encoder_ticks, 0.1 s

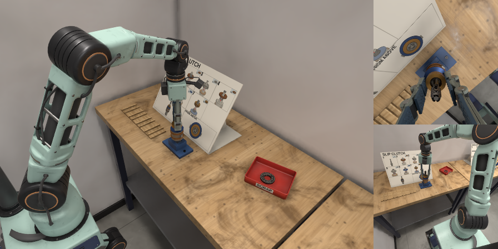R joints 24 23 43 96 -16 68 -128, 499 81 133, -1 0 -100, -48 -88 0, 39. Torso joints 278. Base. Camera 63 -564 722, 47 63 -61, 80 -60 0
2319,2308,2539,3140,1861,2823,590,39,278,0,0,2048

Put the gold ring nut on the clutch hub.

2269,2289,2472,3146,1889,2810,881,21,278,0,0,2048
